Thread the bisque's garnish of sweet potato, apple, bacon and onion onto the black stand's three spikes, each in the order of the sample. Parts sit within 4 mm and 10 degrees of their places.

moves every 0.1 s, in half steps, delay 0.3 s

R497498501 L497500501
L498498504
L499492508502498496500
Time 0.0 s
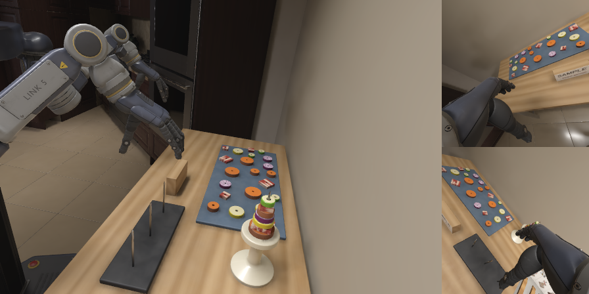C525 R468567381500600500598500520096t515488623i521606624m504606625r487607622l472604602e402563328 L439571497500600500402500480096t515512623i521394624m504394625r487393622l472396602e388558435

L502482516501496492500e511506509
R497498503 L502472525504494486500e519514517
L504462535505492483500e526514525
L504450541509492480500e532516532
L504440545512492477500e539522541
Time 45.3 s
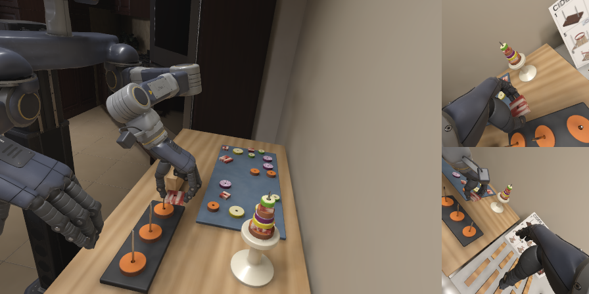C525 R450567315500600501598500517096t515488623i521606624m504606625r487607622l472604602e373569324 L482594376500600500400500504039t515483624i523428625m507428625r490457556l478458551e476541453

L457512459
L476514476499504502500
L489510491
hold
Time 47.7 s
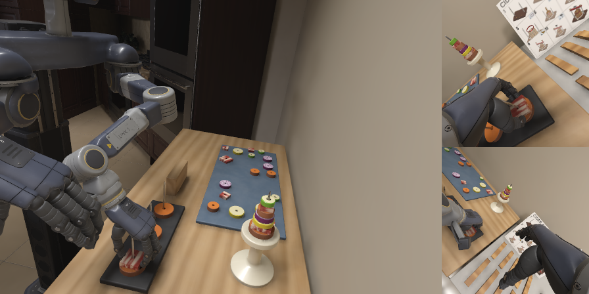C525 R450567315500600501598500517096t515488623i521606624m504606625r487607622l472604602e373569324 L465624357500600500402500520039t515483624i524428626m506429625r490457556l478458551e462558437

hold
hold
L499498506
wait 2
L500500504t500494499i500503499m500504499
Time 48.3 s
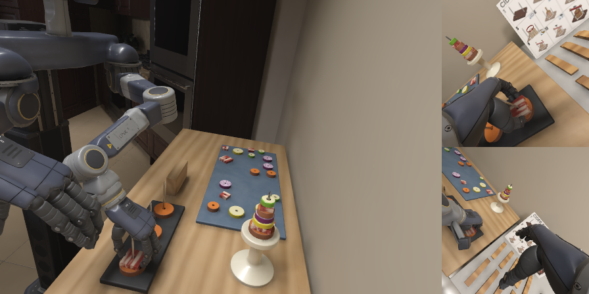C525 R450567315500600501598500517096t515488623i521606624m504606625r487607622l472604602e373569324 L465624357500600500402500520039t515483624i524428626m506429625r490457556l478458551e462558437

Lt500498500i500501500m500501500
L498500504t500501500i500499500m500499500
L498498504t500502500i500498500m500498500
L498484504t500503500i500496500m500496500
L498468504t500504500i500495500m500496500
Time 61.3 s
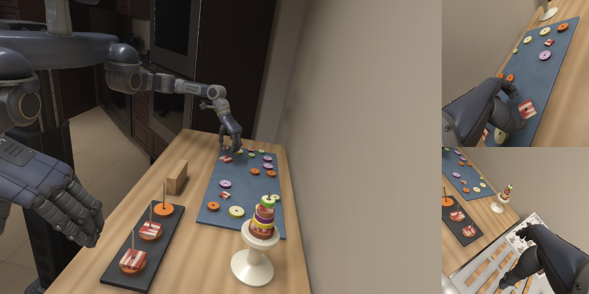C525 R450567315500600501598500517096t515488623i521606624m504606625r487607622l472604602e373569324 L521617502500600500428500569053t515487625i524419626m506419626r490460566l478461559e440571565

hold
hold
L498522499t500495500i499505500m500505500
L499544497500498500500
L500544500i500505500m500505500
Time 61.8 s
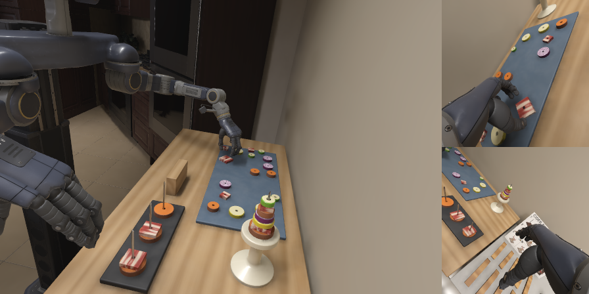C525 R450567315500600501598500517096t515488623i521606624m504606625r487607622l472604602e373569324 L521620502500600500428500570053t515487625i524419626m506419626r490460566l478461559e440572565

L499530502500498500500t500495500i500506500m500505500
L497516501t500495500i500506500m500505500
Lt500500499i500501500m500501500
Lt500495499i500502499m500501499r500500499
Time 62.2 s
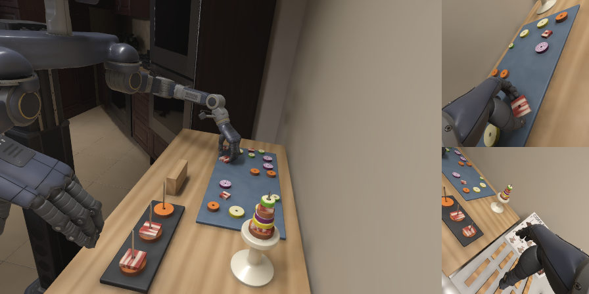C525 R450567315500600501598500517096t515488623i521606624m504606625r487607622l472604602e373569324 L522627502500600500428500569044t515483625i524424626m506424626r490460566l478461559e440576564

L497502501t501490498i500504499m500503498r500500497l501500497
L497486501m500503499
L498468499m500504499r500500497e504478506
L495446491500496500500i499505499r500500497l501499497e508466508
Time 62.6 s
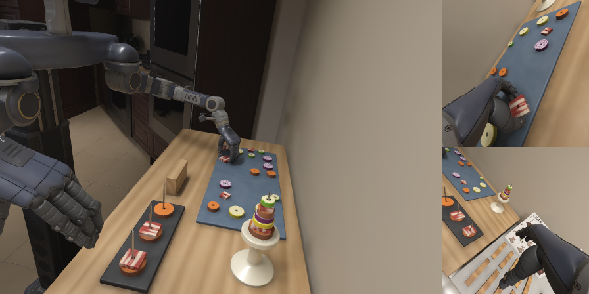C525 R450567315500600501598500517096t515488623i521606624m504606625r487607622l472604602e373569324 L522629502500600500427500568042t515483624i524426625m506426625r490460565l478461559e439577564

L487434479500494500500r500500497e510460507
L474430456500490500500e516458503
L462434433500488500500r500500497l500500498e522458501
L456444417498486499500e535462491
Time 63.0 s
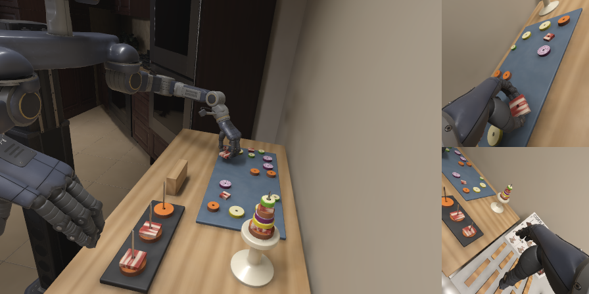C525 R450567315500600501598500517096t515488623i521606624m504606625r487607622l472604602e373569324 L521621500500600500426500567039t515481624i524427625m506426625r490460561l479461555e440573565

L454454412500484500500e549462483
L451460408500482500500r499499498l500499498e562460473
L450464406497482501500e571466464
L450468406497482501500e582468449
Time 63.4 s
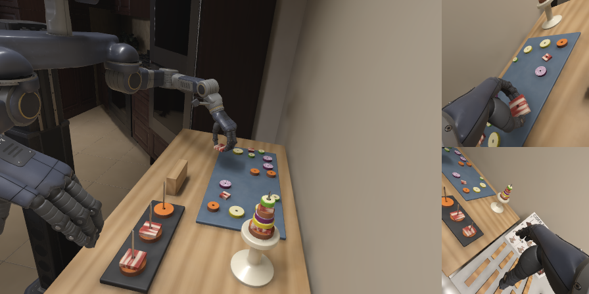C525 R450567315500600501598500517096t515488623i521606624m504606625r487607622l472604602e373569324 L513608485500600500420500560039t515481624i524427625m506426625r491460558l479460553e444564565

L450470406500480500500r500498499l500499499e593464434
L451474404500480500500e598462412
L449476403497480501500e594466397
L449480403497480501500e587468379
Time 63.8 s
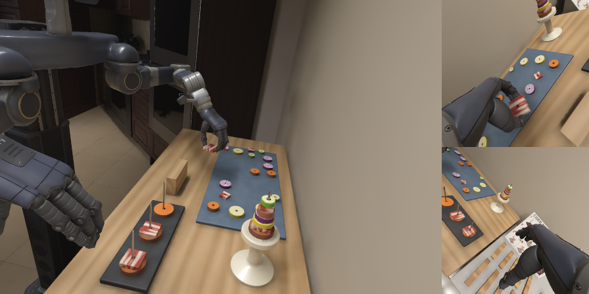C525 R450567315500600500598500517096t515488623i521606624m504606625r487607622l472604602e373569324 L502600465500600500413500549039t515481624i524427625m506426625r490459557l479459551e459556557

L449484403499482502500e575466365
L447488402500482500500e562472355
L446492404500482500500e545480349
L447496402500484500500e528488348
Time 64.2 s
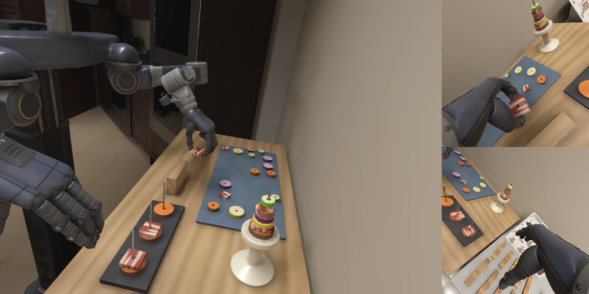C525 R450567315500600500598500517096t515488623i521606624m504606625r487607622l472604602e373569324 L492595444500600500406500535039t515481624i524427625m506426625r490458556l478459551e479548535

L446500404499486502500e512492356
L450504412499488502500e497498369
L456506421498490499500e487488391
L470512445498494499500e483480425
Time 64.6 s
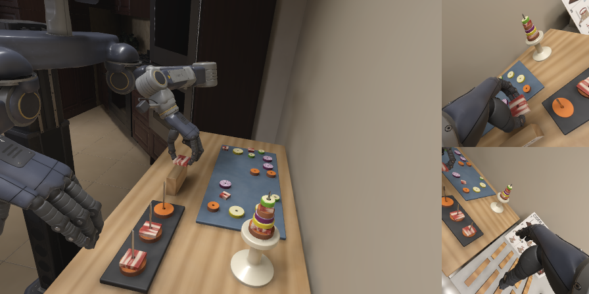C525 R450567315500600501598500517096t515488623i521606624m504606625r487607622l472604602e372569324 L481594422500600501403500523039t515481624i524427625m506426625r490458556l478459551e489543503

L481516470498496499500e488486458
L490512489
hold
hold
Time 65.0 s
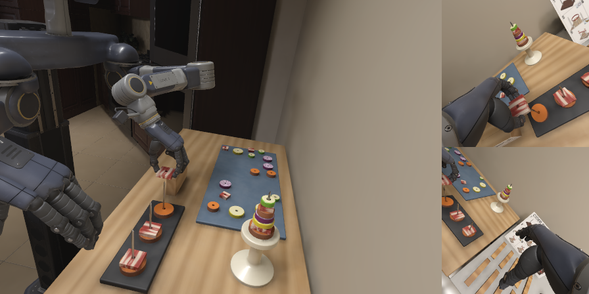C525 R450567315500600501598500517096t515488623i521606624m504606625r487607622l472604602e372569324 L473597407500600500401500516039t515481624i524427625m506426625r490458556l478459551e487540479

hold
L501504503
L501510503
L501518503
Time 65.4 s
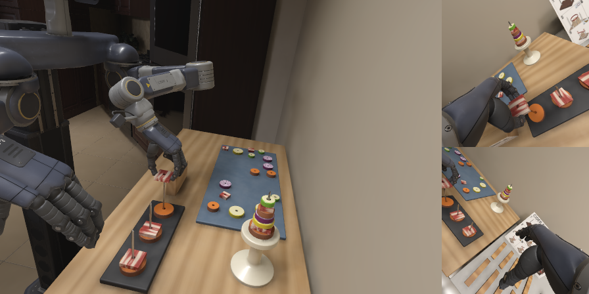C525 R450567315500600501598500517096t515488623i521606624m504606625r487607622l472604602e373569324 L472598406500600500401500516039t515481624i524427625m506426625r490458556l478459551e486540477

L501526503
L499536502
L498548504e500522491
L498558504500500500500e502526495
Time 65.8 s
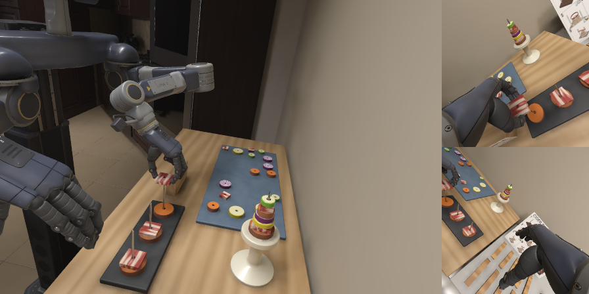C525 R450567315500600501598500517096t515488623i521606624m504606625r487607622l472604602e372569324 L472601406500600500401500516039t515481624i524427625m506426625r490458556l478459551e487541477

L498566504e502534495
L499568502e499536488
L499564502e500534491
L499542502
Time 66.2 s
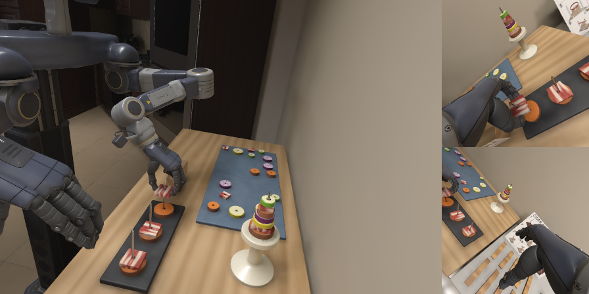C525 R450567315500600501598500517096t515488623i521606624m504606625r487607622l472604602e372569324 L472612406500600500401500516039t515481624i524427625m506426625r490458556l478459551e487546476

L498518504
L498504504
hold
hold
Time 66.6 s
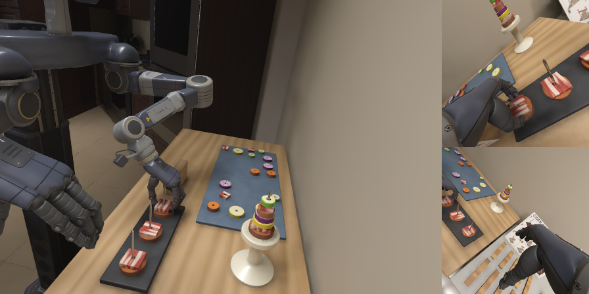C525 R450567315500600501598500517096t515488623i521606624m504606625r487607622l472604602e372569324 L472624406500600500401500516039t515481624i524427625m506426625r490458556l478459551e487553474

L499500502t500496500i500502500m500502500
Lt500499500i500501500m500501500
Lt500501500i500498500m500498500
Lt500503500i500497500m500497500
L498484504t500504500i500496500m500496500
L498468504t500507500i500493500m500493500r500501502l500501501
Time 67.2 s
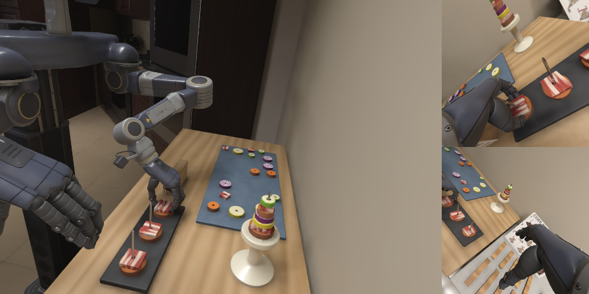C525 R450567315500600501598500517096t515488623i521606624m504606625r487607622l472604602e372569324 L472624406500600500401500516041t515482624i524426625m506426625r490458556l478459551e487554474

L499448502t500505500r500503503l501503503
L497430501r500501506l500502505e499460506
L497410501i500498500r500501504e496448505
L499400506r500500503l500500502e496446514
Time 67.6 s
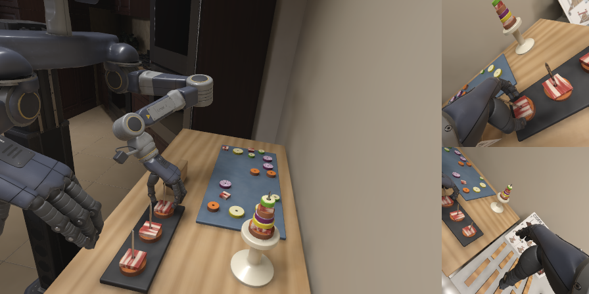C525 R450567315500600501598500517096t515488623i521606624m504606625r487607622l472604602e372569324 L472620406500600500401500516052t515488624i524420625m507420625r490458557l478459551e487552475

L511410529500498500500r500500502l501500502
L526430555500494500500r500500502
L539460579500494500500r500500502
L548484594500492500500r500500502l500500502e506492604
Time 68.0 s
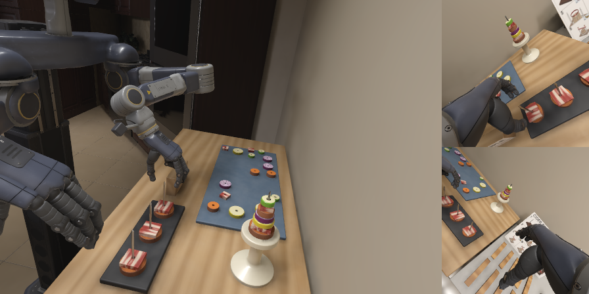C525 R450567315500600501598500517096t515488623i521606624m504606625r487607622l472604602e372569324 L473600407500600500401500516057t515489624i524417625m507417625r490460562l478461556e487542477

L550498599500492500500r500500502e499496611
L548502598500492500500l500500502e491502614
L548504598500490500500e481504612
L550504599500490500500e471508614
